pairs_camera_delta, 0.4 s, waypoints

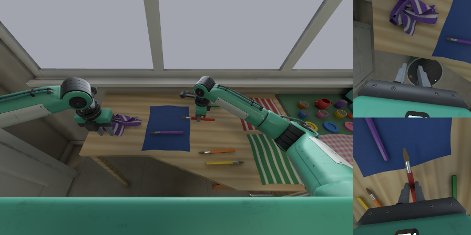R 117 2 750, 1 62 79, 10 -78 61, 15. L -283 60 567, 0 62 79, 100 0 0, 30. Base. Head 0 52. Camera 1396, 0 -61 -79

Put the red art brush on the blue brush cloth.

R: position x=-132 y=+20 z=-9 rotation rx=+0.2 ry=-3.9 rz=-4.9 grip=-4 | L: position x=+0 y=+0 z=+0 rotation rx=+0.1 ry=+0.1 rz=+0.0 | base forward=+0 left=+0 turn_left=+0.0
